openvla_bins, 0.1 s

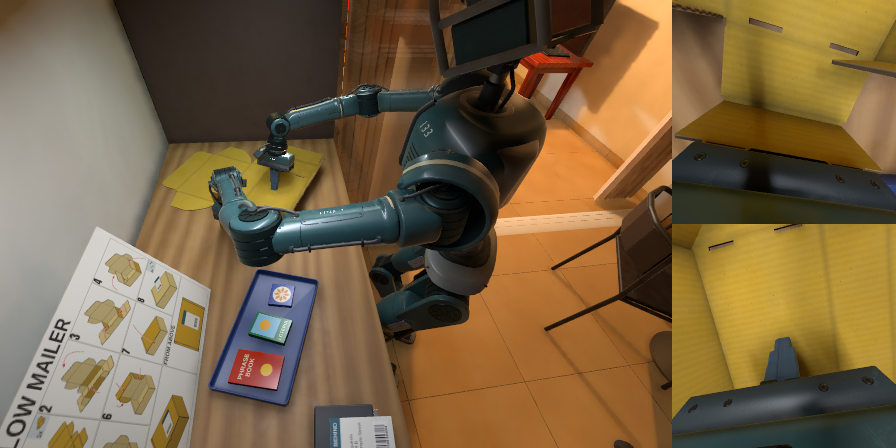R -209 -129 1080, -15 83 54, -95 -27 15, 0. L -276 36 925, -5 68 73, 95 26 -17, 0. Base. Camera 743, 6 -67 -74

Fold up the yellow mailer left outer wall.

128 128 128 128 128 128 1 129 119 123 136 131 126 0 128 128 128
